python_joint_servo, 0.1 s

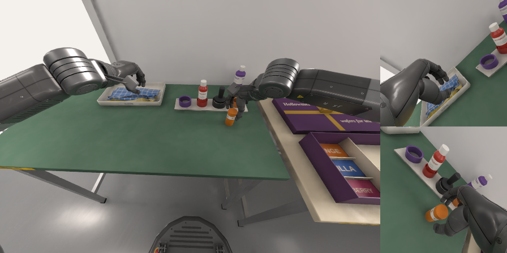R joints 112 48 -97 110 -110 66 -125, 544 -161 921, 0 0 -100, 97 22 0, 56, tips 15 11 124, 24 82 125, 6 82 126, -10 41 66, -21 39 59. L joints 100 59 -75 119 50 -67 52, 568 208 1012, 41 0 -91, -89 22 -40, 17, tips 15 -31 124, 24 -63 125, 6 -63 125, -10 -40 66, -21 -39 59. Torso joints 192. Base. Camera 152 3 1272, 66 2 -75, 3 -100 0
right.servo_j([1.957, 0.845, -1.700, 1.923, -1.925, 1.146, -2.184])
right.gripper.move(0.056)
right.move_thumb(0.015, 0.011, 0.124)
right.move_index(0.024, 0.082, 0.125)
right.move_middle(0.006, 0.082, 0.126)
right.move_ring(-0.010, 0.041, 0.066)
right.move_little(-0.021, 0.039, 0.059)
left.servo_j([1.751, 1.022, -1.309, 2.076, 0.864, -1.169, 0.902])
left.gripper.move(0.017)
left.move_thumb(0.015, -0.031, 0.124)
left.move_index(0.024, -0.063, 0.125)
left.move_middle(0.006, -0.063, 0.125)
left.move_ring(-0.010, -0.040, 0.066)
left.move_little(-0.021, -0.039, 0.059)
torso.move(0.192)
base.move(0.000, 0.000, 0.000)

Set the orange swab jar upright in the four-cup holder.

right.servo_j([1.954, 0.841, -1.700, 1.929, -1.932, 1.149, -2.173])
right.gripper.move(0.047)
right.move_thumb(0.015, 0.016, 0.124)
right.move_index(0.024, 0.077, 0.125)
right.move_middle(0.006, 0.076, 0.125)
